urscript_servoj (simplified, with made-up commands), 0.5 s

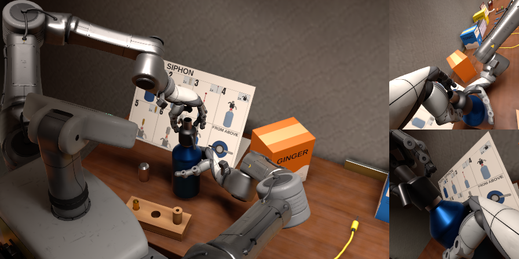R joints 83 9 -107 53 -139 -35 -49, 573 270 125, -58 77 -26, 80 60 1, 77, tips 10 -1 133, 25 94 136, 8 91 137, -10 95 132. L joints 96 83 -97 113 -100 43 -141, 580 257 268, 0 0 -100, -94 33 -1, 53, tips 14 -20 134, 25 -95 138, 7 -82 136, -11 -46 60. Torso joints 812. Base. Camera -215 -567 1212, 54 54 -64, 72 -69 3
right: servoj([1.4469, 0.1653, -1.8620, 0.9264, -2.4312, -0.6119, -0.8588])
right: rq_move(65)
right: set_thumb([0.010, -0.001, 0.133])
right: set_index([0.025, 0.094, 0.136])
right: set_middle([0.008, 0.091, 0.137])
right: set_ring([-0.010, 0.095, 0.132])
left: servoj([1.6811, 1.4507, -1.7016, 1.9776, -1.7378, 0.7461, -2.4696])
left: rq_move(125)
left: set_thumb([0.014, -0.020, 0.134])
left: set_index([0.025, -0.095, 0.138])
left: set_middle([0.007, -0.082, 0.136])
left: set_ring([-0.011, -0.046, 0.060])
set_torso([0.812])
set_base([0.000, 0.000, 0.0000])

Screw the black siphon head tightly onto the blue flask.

right: servoj([1.4528, 0.1682, -1.8638, 0.9316, -2.4304, -0.6093, -0.8566])
right: rq_move(102)
right: set_thumb([0.001, 0.030, 0.131])
right: set_index([0.024, 0.075, 0.136])
right: set_middle([0.007, 0.066, 0.131])
right: set_ring([-0.010, 0.089, 0.132])
left: servoj([1.8117, 1.2681, -1.7038, 2.0301, -1.9375, 1.2912, -1.5122])
left: rq_move(73)
left: set_thumb([0.012, -0.009, 0.134])
left: set_index([0.026, -0.107, 0.136])
left: set_middle([0.007, -0.092, 0.136])
left: set_ring([-0.011, -0.044, 0.068])
set_base([0.000, 0.000, -0.0002])
